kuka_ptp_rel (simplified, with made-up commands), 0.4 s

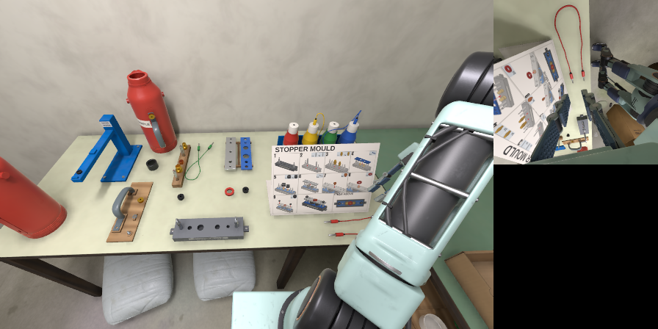R joints 39 44 -14 84 23 77 21, 396 -307 221, -6 43 -90, -99 -14 0, 30. Torso joints 426. Base. Head 0 47. Camera 0 135 782, 68 0 -73, 0 -100 0

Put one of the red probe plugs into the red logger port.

PTP_REL {A1 11.45, A2 21.07, A3 3.49, A4 -15.13, A5 4.87, A6 12.87, A7 -4.45}
